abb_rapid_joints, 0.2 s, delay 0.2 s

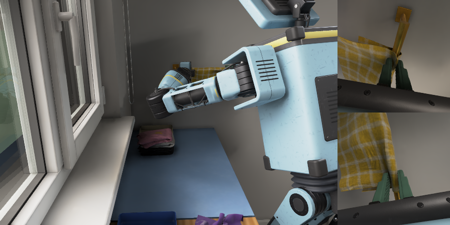R joints 51 3 -37 115 -29 -67 -52, 594 -67 1130, 100 2 -3, 4 -1 100, 18. L joints 82 42 -62 96 -144 14 -55, 671 122 1131, 78 -63 -3, 3 -1 100, 10. Torso joints 465. Base. Camera -768 917 1416, 87 -40 -30, -43 -90 -3
T_ROB_R: MoveAbsJ [51.2,3.2,-37.0,115.4,-29.4,-67.2,-52.4], vmax, fine, tool0;
T_ROB_R: g_MoveTo 17.7;
T_ROB_L: MoveAbsJ [81.6,42.5,-62.3,96.2,-144.1,14.1,-55.1], vmax, fine, tool0;
T_ROB_L: g_MoveTo 9.7;
Set_torso [464.6];
Set_base [0.0,0.0,0.0];

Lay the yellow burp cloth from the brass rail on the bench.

T_ROB_R: MoveAbsJ [50.9,3.2,-37.2,116.2,-29.5,-67.6,-52.6], vmax, fine, tool0;
T_ROB_R: g_MoveTo 9.9;
T_ROB_L: MoveAbsJ [81.2,42.5,-62.0,96.4,-144.3,14.0,-55.2], vmax, fine, tool0;
T_ROB_L: g_MoveTo 4.9;
Set_base [0.3,0.0,0.0];
